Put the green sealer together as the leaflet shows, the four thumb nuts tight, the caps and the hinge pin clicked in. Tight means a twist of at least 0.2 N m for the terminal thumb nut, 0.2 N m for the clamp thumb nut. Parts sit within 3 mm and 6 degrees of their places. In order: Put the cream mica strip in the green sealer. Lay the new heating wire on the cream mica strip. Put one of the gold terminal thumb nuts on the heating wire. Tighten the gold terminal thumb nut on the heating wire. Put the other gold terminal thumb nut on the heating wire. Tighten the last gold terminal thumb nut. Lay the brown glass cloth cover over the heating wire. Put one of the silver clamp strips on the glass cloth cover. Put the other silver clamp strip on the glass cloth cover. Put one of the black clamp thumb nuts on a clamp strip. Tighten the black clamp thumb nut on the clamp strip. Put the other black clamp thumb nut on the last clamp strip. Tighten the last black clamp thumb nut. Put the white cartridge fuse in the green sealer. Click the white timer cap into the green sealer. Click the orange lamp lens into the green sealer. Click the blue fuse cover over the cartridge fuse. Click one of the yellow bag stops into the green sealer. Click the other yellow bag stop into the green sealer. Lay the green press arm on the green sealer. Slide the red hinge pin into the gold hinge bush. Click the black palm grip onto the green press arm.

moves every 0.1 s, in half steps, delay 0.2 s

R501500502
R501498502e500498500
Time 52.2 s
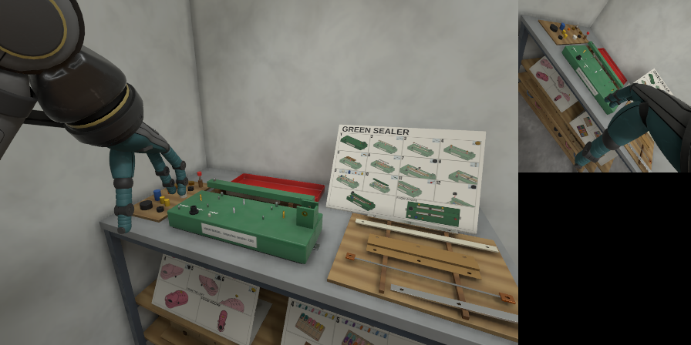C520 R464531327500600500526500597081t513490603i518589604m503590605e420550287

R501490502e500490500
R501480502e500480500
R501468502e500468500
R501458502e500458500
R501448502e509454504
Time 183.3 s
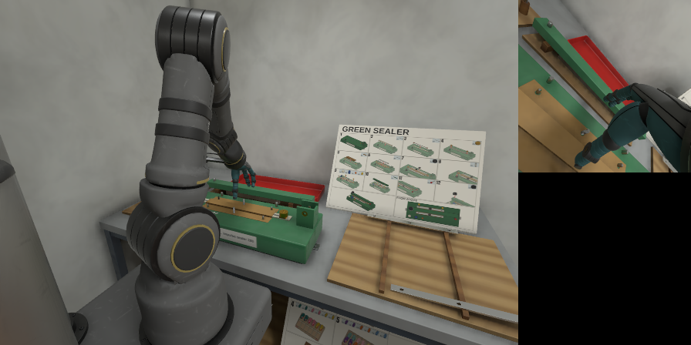C520 R485577443502600499545500589081t512489603i520589605m505590605e476484353

hold
hold
hold
hold
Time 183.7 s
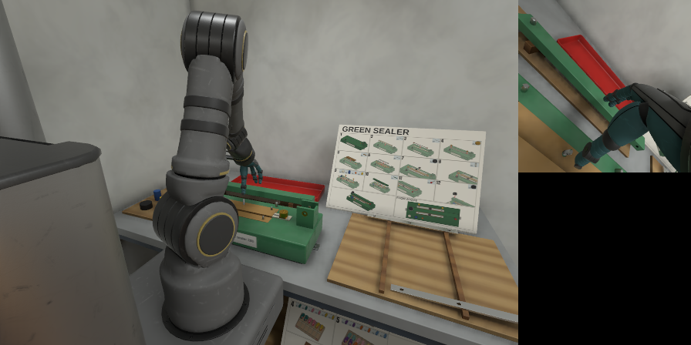C520 R489577448502600499545500589081t512489603i520589605m505590605e482484360

hold
hold
R533502492t500502501i500498501m500498500
R568504484t500507501i500492501m500492500
R607506475t500512501i500488501m500488500
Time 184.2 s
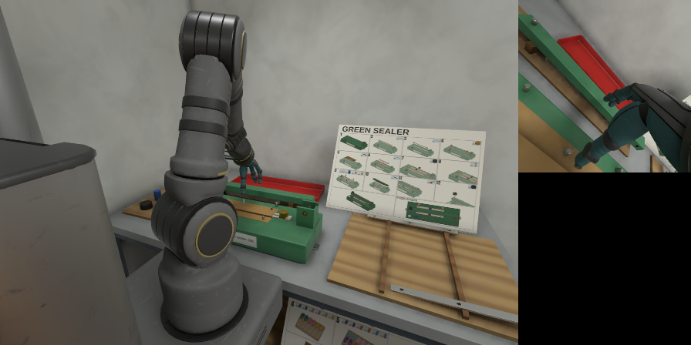C520 R489577448502600499545500589081t512489603i520589605m505590605e482484360

R625508471t500512501i500489500m500488500
R637508468503502501500i500490499m500488500
R640508469t500506499i500490500m500488500
R642508468t500503498i500489500m500488500
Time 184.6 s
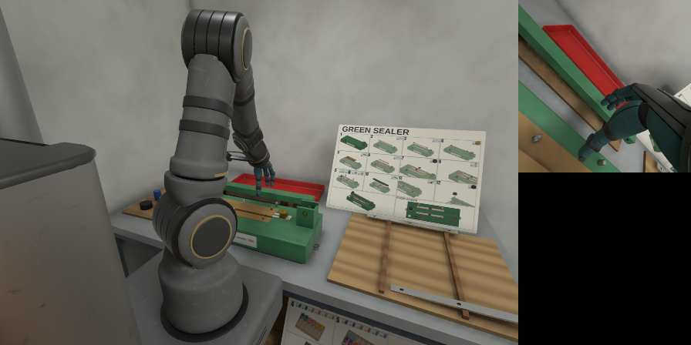C520 R502578444502600499545500589067t512499605i520577606m505579605e484484358

R640508469t500507499i500488500m500488500
R641508466t500511500i500495500m500495500e590530466
R641506466502500499500t500512500i500495500m500495500e594538459
R641506466t500501500i500498500m500499500e596546453
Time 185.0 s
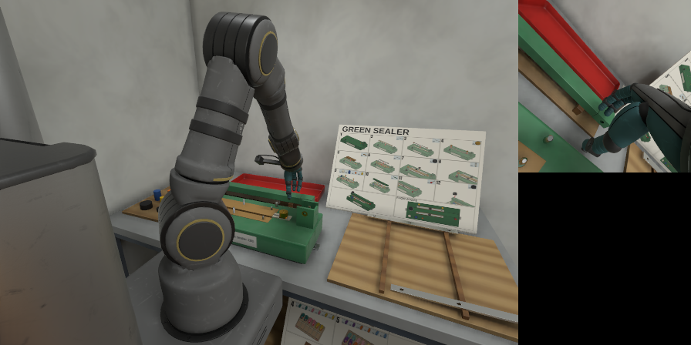C520 R525580439501600500546499589046t513506604i520564606m505564605e494486355

R639506467502502499500t500503499i500495499m500495499e593554453
R639508467502502499500t500503500i500499500m500498500e590562455
R640508469m500499500
R640510469t500500501i500501500
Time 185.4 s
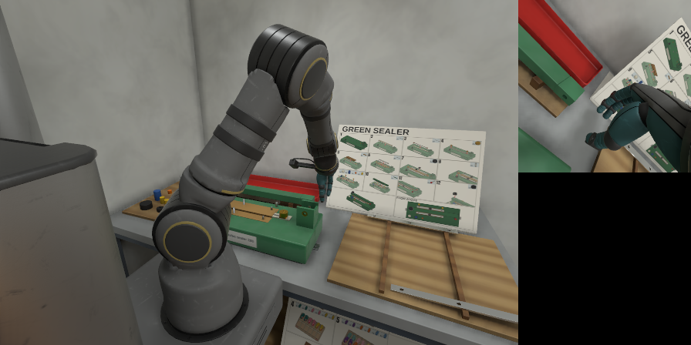C520 R548581434501600501546499589033t513514604i520559605m505560605e509493348

R639510467502502499500t500504499i500498499m500498499
R639508467t500502500i500500499m500501500
R639508467i500501500m500501500
R638508470502500499500i500501501
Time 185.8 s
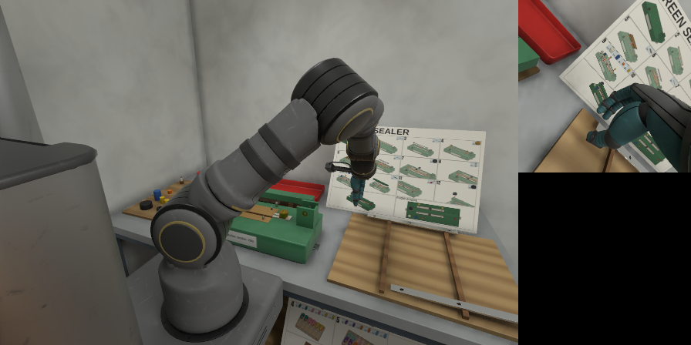C520 R571582428501600501546498589029t513517605i520559605m505559605e523505341

R634510470503502501500
R614514472
R590516478
R553514487
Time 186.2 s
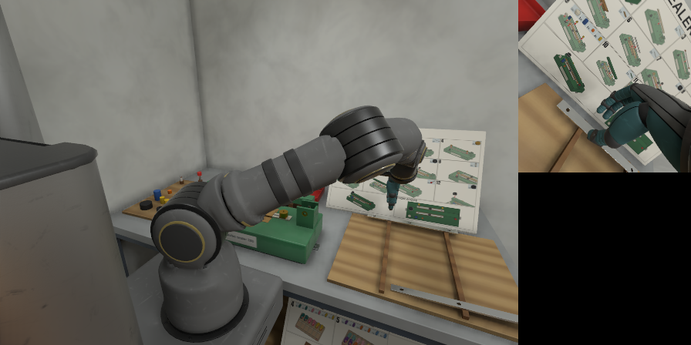C520 R593584423501600502547498588028t513519605i520559605m505559605e532520341

R526508493501500497500
hold
hold
hold
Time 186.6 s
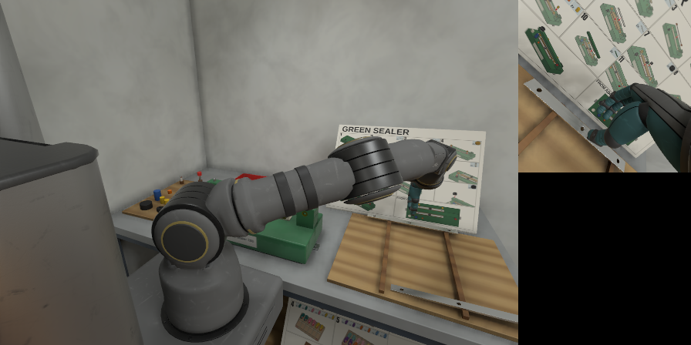C520 R605586420501600503547497588028t513519605i520559606m505559605e535529345

hold
hold
R499498503
R497498502
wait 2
R498500501
